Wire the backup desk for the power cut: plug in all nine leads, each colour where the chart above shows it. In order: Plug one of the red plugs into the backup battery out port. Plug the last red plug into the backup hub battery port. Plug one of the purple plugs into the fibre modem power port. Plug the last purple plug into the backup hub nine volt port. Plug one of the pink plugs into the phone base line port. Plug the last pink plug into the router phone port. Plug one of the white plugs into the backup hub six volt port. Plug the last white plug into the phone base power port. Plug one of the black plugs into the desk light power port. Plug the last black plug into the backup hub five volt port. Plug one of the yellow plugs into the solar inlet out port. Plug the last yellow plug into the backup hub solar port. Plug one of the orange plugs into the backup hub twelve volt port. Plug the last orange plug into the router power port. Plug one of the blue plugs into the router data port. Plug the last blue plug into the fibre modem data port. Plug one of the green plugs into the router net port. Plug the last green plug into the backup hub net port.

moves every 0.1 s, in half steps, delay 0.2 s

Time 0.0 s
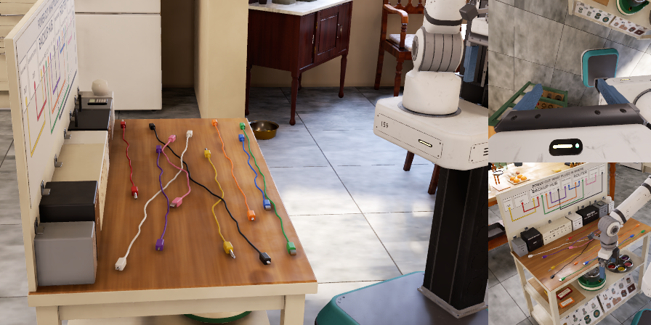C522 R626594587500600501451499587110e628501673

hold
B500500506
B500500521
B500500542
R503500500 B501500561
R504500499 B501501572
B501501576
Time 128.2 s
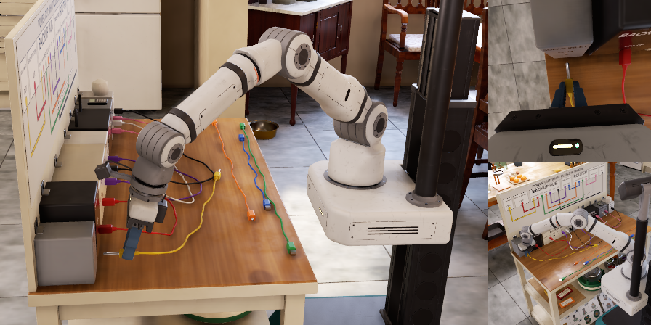C522 R449671544472596496487500599014e524585613

R479500497
R478500496
R476498497
R475498496
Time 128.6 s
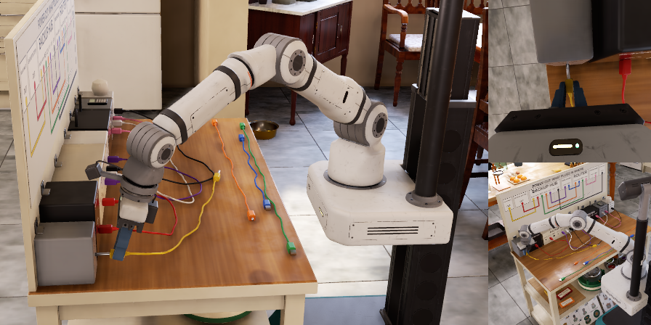C522 R444671544472596496487500599014e522588612

R472498496
R472498496500500503500
R469498496
R470498497
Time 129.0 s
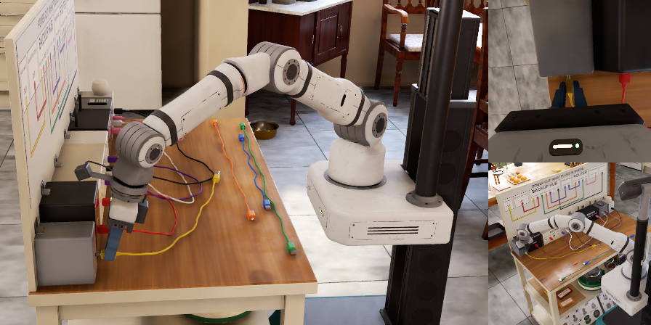C522 R441671543473596496487500599014e519593611

R479498497498500504500
R485498498
R492498500
R497498500
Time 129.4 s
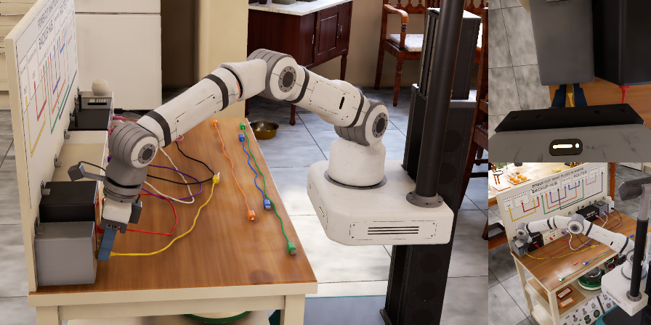C522 R438671543474596497487500599014e517597610

R503498500
R504498502
hold
hold
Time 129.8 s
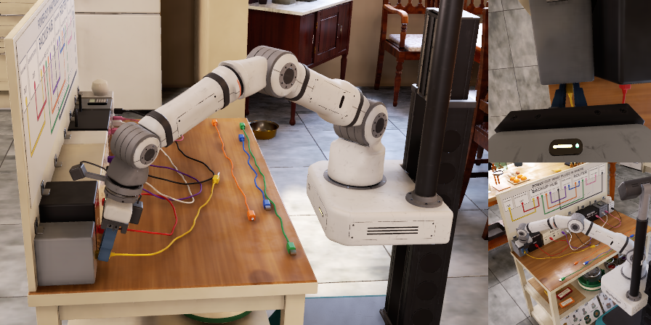C522 R438671543472596496487500599014e518595611

R506498500501500501510
R506498500501500501508
hold
hold
R500498500
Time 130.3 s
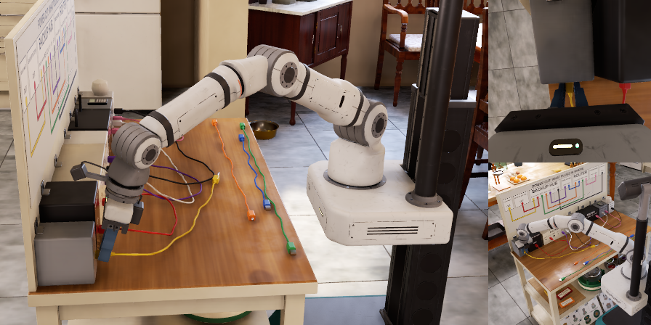C522 R439671543472596496487500599021e518594611

R504484502
R507470502500502500500
R508470506500506500500
R508476515500510500500
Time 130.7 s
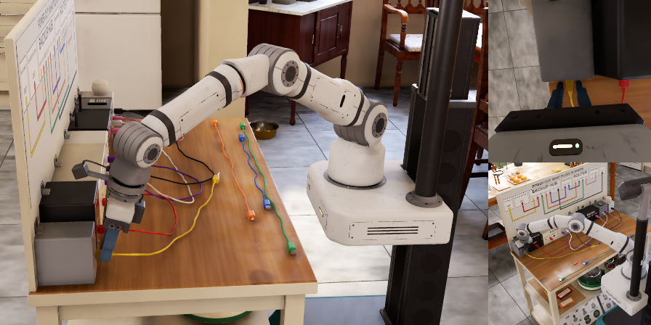C522 R439670543471596496487500599022e519593611

R514478533499520499500
R521474554499530499500
R529478571501536499500
R534486580501538499500
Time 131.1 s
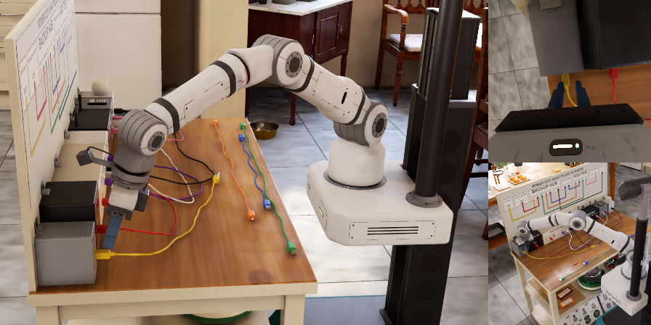C522 R441664547471596498495500600022e521588613

R535494584501540499500
R535496584500540500500
R535500584499540499500
R535500584500540497500
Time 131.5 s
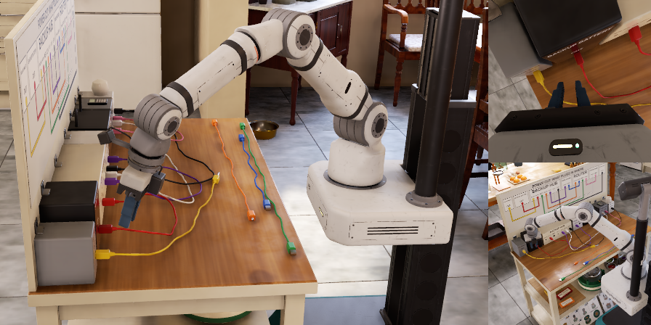C522 R448661563472596506522500597022e526575621

R534500585501540499500
R535500584501540499500
R535498584501540499500
R535498584500540497500
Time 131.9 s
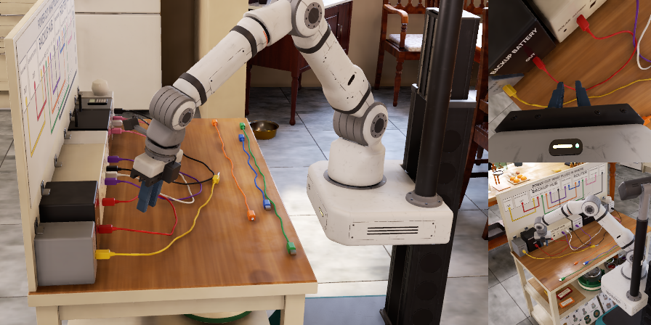C522 R455661580475596513550501587022e531565630

R535500584499538499500
R535500584500538500500
R535500584501540499500
R534500583501540499500
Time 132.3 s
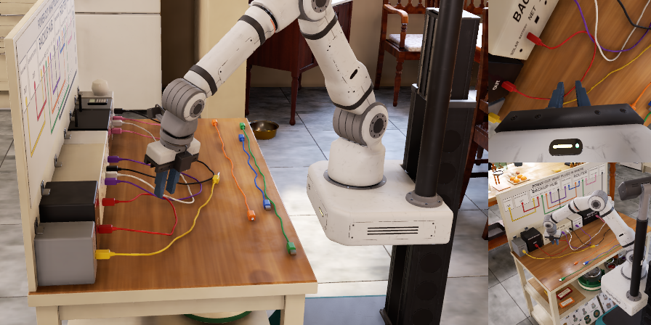C522 R463661598481596519572501569022e536558639

R535500584499540499500
R535498584499540499500
R535498584501540499500
R535500584501540499500
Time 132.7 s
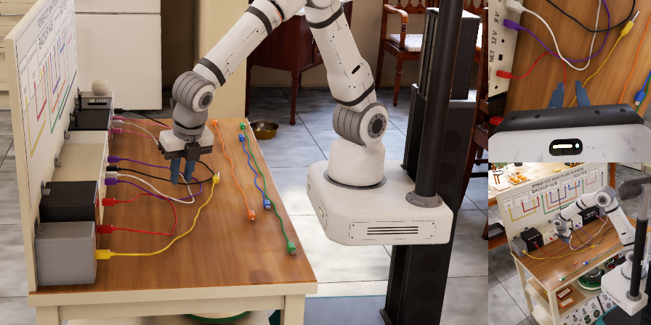C522 R470661616488596524589500545022e540553647

R535500584500540500500
R535500584500540500500
R535506581500538500500
R533514578500536500500
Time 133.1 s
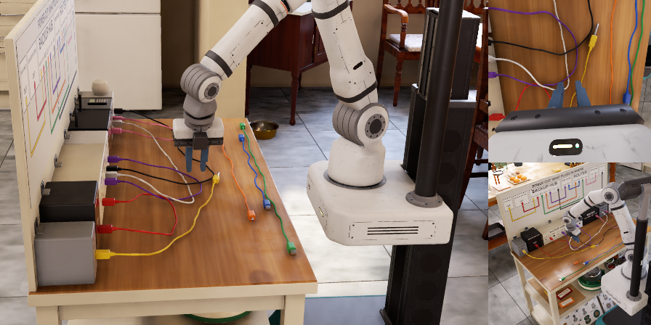C522 R478661634495596526599500517022e545549656

R529528571500534500500
R524538562501530499500
R517536546501520499500
R513524529500512500500
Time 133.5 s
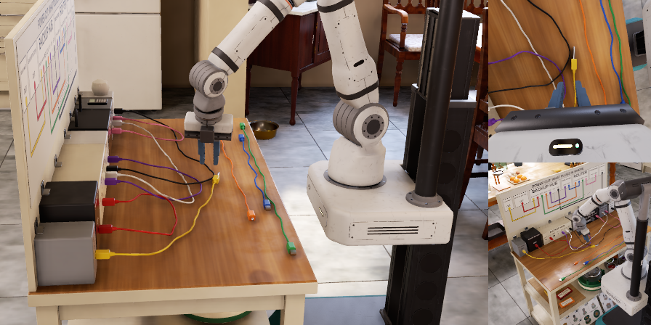C522 R485664650502597526600501490022e548546662

R506512513500506500500
hold
R500500500
hold
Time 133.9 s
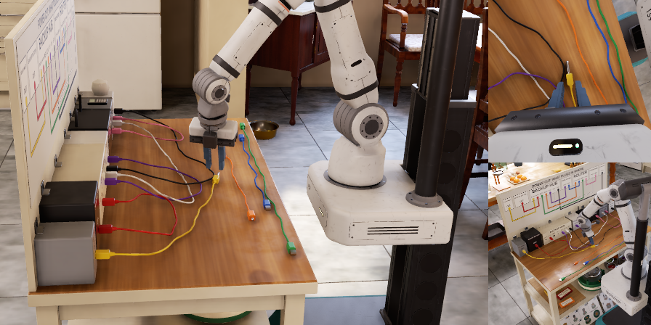C522 R488670657505597525598500479022e546547664

hold
hold
R500514503500496500500
R501528504500492500500
